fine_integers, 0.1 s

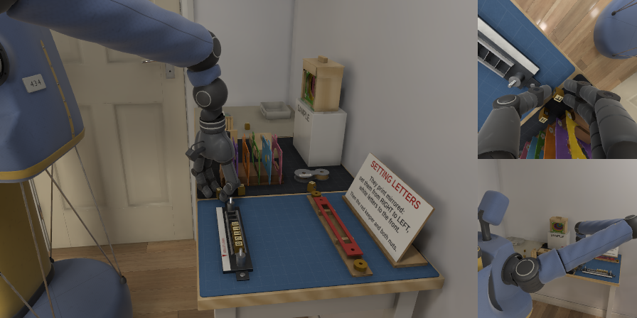R 683 -210 26, 3 11 -99, -78 63 5, 21, tips 0 -22 176, 15 21 177, -15 22 178. Base. Camera 792 -1012 481, -6 91 -41, 100 7 0
68311,-20977,2555,-13218,27695,1303,2102,0,-2245,17642,1517,2061,17744,-1517,2153,17800,0,0,0

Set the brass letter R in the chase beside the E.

68379,-20978,5675,-13212,27681,1305,2142,0,-2253,17654,1517,2140,17801,-1517,2136,17805,6,-1,0
